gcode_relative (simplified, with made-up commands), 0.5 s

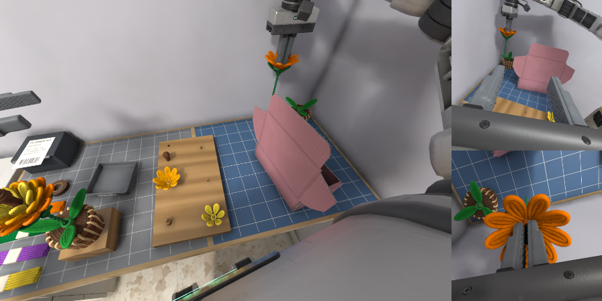R 528 -381 1071, -1 0 -100, 20 98 0, 5. L 429 184 1130, 1 -100 -2, -100 -1 0, 56. Base. Head -22 52. Camera 110 -29 1299, 57 -24 -78, -38 -92 0

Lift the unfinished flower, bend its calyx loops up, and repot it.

T1 G91 G1 X-5.7 Y-35.6 Z-2.4 A0.2 B-0.1 C-4.5 S0.0
